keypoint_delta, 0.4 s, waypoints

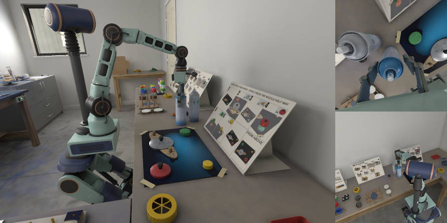R 70 292 973, 0 100 0, -22 0 -98, 82. Base. Camera 1256, -1 34 94, 100 3 0

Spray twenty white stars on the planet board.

R501454500 B500500500
